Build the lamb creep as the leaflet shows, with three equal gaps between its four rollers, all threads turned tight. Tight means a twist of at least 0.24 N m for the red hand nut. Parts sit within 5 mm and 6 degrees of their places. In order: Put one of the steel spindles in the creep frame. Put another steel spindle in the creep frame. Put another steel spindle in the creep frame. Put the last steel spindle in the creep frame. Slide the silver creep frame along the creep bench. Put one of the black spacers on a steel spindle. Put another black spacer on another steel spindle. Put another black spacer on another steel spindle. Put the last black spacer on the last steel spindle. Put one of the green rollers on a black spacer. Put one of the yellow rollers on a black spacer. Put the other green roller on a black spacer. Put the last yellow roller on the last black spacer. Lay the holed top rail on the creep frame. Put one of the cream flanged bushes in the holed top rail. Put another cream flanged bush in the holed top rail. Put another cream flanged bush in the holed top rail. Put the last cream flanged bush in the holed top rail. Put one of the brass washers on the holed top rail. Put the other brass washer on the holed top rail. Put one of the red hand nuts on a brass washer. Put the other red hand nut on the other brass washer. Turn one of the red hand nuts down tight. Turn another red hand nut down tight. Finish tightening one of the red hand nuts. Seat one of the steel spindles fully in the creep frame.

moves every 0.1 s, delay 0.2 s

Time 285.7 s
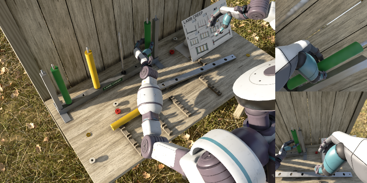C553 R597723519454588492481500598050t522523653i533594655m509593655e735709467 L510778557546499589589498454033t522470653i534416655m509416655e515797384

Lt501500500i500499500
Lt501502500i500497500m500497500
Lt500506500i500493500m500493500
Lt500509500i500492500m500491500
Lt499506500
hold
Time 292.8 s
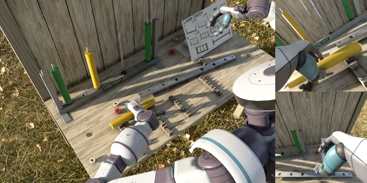C553 R597723519454588492481500598050t522523653i533594655m509593655e735709467 L488814450483595526556531423031t521465653i534413655m509412654e454757314

L490442524510498490500e493483503
L490446529512497488500e495487505
L489447532513497486500e496490506
L489448532514497486500e497493508
L488449532514497486500e497495508
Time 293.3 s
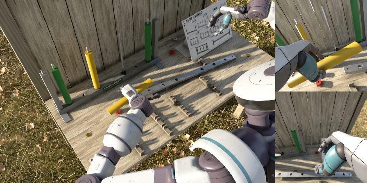C553 R597723519454588492481499598050t522523653i533594655m509593655e735709466 L484785463499590543565533432031t521465653i534413655m510413654e451749316

L488449532515496486500e499497512
L487448533515496487500e500498515
L489450532514497487500e501502517
L489450532514497486500e502502521
L489450532515496486500t504475492e502503522
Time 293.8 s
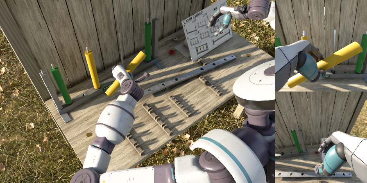C553 R597723519454588492481500598050t522523653i533594655m509593655e735709467 L478755482518573566578530445031t521465653i534413655m510412654e450747323

L489449533515496487500e503504525
L489450533514496487500e505506528
L489450533514496486500e506506529
L490450533515496486500e508507533
L490451533515496487500e510508535
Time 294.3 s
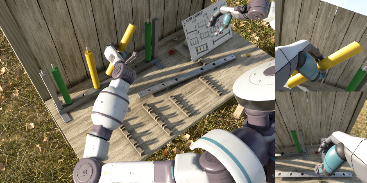C553 R597723519454588492481499598050t522523653i533594655m509593655e735709467 L473731499528551581587523456031t521465653i534413655m510413654e452749337

L491451534514496487500e512508538
L491451534514496487500e514507541
L491451534515496486500e517507543
L491451534515496486500e519505545
L491455531513496487500
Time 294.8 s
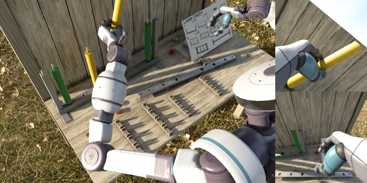C553 R597723519454588492481500598050t522523653i533594655m509593655e735709467 L468704517532522592593511465031t521465653i534413655m510413654e458751357

L493465526511497490500
L495480519509497493500
L498499510505498496500
L499508504502499498500
L500505500
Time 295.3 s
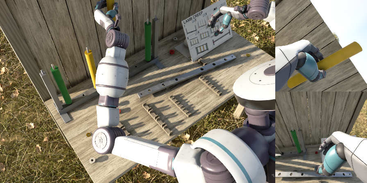C553 R597723519454588492481500598050t522523653i533594655m509593655e735709467 L465689529530500595595501470031t521465653i534413655m510412654e466754373

hold
hold
hold
L501500500
L502501499t505475492i497514496m499511497
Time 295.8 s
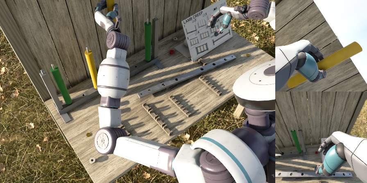C553 R597723519454588492481500598050t522523653i533594655m509593655e735709467 L465690529530500595595500470031t521465653i534413655m510412654e467755373

L503501498
L504501498e499501498
L505501498e500501499
L505502498e501502499
L505502498e501503499
